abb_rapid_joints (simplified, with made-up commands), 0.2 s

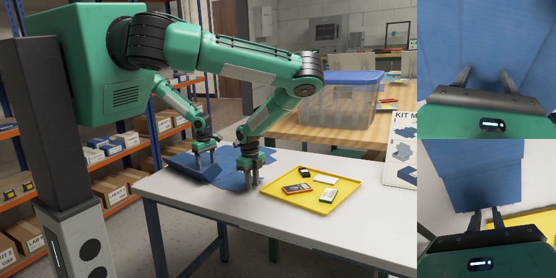R joints 69 40 -119 98 63 -54 -9, 478 -236 23, 0 -3 -100, 98 -17 1, 26. L joints 73 14 -123 78 78 -51 -26, 549 68 15, 0 1 -100, -99 16 0, 70. Torso joints 824. Base. Camera -438 -880 590, 70 65 -31, 65 -75 -9
T_ROB_R: MoveAbsJ [69.4,40.3,-118.6,97.7,62.9,-54.2,-8.9], v10, fine, tool0;
T_ROB_R: g_MoveTo 25.6;
T_ROB_L: MoveAbsJ [73.3,14.4,-123.4,78.0,78.4,-51.1,-26.3], v10, fine, tool0;
T_ROB_L: g_MoveTo 70.2;
Set_torso [823.6];
Set_base [0.0,0.0,0.0];

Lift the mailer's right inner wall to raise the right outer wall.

T_ROB_R: MoveAbsJ [70.5,40.6,-118.0,99.3,63.7,-54.7,-9.6], v80, fine, tool0;
T_ROB_R: g_MoveTo 26.0;
T_ROB_L: MoveAbsJ [72.5,14.0,-123.6,77.1,77.9,-50.2,-26.1], v20, fine, tool0;
T_ROB_L: g_MoveTo 70.0;
